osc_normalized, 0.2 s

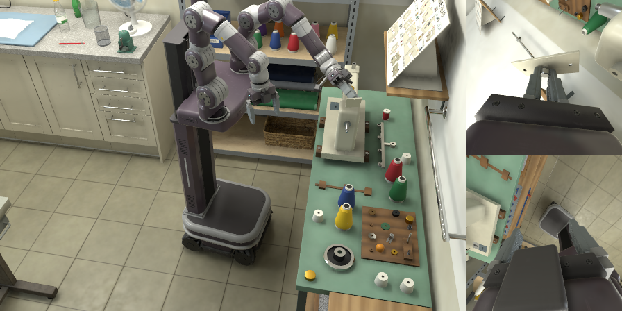R 298 -249 331, 13 -3 -99, -70 -71 -7, 94. L 601 -78 361, 69 -68 -25, 42 66 -62, 16. Base. Camera 718 -1611 1418, -28 69 -67, 94 34 -4

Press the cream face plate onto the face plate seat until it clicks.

[0.000, 0.002, 0.001, 0.000, 0.000, 0.000, -1.00, 0.002, 0.273, 0.107, -0.109, -0.020, -0.018, 1.00, 0.000, 0.000, 0.000]
